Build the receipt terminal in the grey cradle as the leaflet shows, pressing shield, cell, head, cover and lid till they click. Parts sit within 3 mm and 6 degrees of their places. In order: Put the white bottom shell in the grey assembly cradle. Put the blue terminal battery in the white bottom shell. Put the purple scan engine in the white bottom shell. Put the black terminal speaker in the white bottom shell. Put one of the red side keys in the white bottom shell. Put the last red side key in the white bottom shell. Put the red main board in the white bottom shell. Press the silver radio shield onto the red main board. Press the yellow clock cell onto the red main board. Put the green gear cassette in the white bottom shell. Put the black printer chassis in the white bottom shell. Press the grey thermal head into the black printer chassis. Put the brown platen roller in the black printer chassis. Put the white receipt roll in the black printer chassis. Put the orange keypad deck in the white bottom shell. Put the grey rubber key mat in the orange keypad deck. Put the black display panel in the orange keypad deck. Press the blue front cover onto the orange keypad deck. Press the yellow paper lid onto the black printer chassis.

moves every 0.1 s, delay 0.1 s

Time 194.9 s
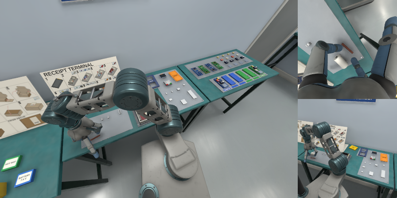C554 R420645297501600500416500447042t500468656i621500640m500528656r378500640e488555302

Rt500499501i502500498m500501501r499500499
Rt500502500i498500501m500496499r501500501
Rt500499501i502500498m500504502r498500498
hold
R501504500m500505501
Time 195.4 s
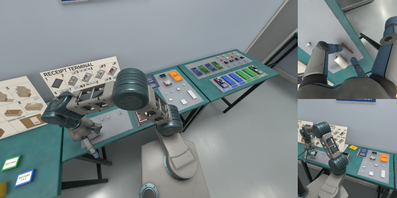C554 R420645297501600500416500447042t500468657i622500639m500529657r377500639e488555302

R501512499
R502517499m500501500
R501516500500499501500
R501511500
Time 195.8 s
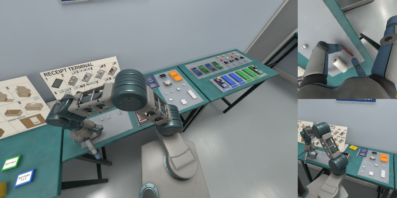C554 R421650297501600500416500446046t500468657i624500638m500532657r376500638e487556302

R500505500500500500500
hold
hold
Rt500505500m500496500
hold
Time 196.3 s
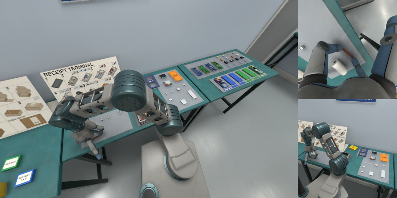C554 R421652297500600500416500446045t500467658i624500638m500531657r376500638e486557302

Rt500501500m500495500
Rm500496500
Rt500505499i499500501m500496499r501500501
Rt500509497i496500504m500493497r505500505
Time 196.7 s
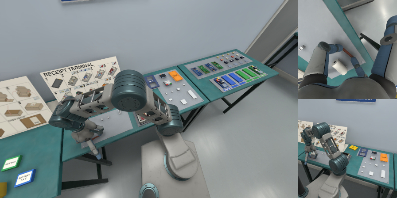C554 R421652297500600500416500446041t500468658i624500638m500528657r376500638e486557302

Ri493500506m500492497r507500506
Rr507500506
Rt500508497i493500505r507500505
Ri493500505r507500505
